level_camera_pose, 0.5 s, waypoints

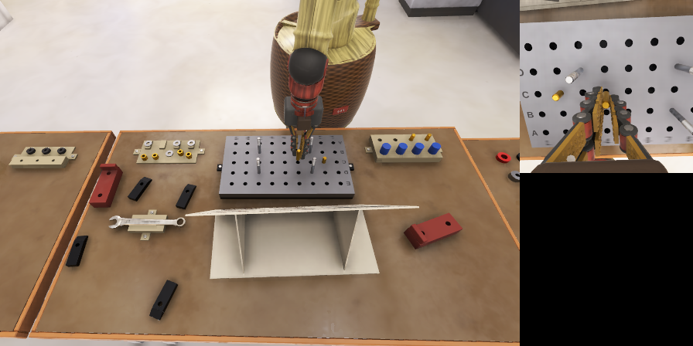R 91 618 530, 1 100 1, -100 1 2, 9. Base. Camera 709, -3 81 59, 100 4 0
R523655382501600501400501502009 B500500500

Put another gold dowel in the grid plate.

R523657383500600500400500502007
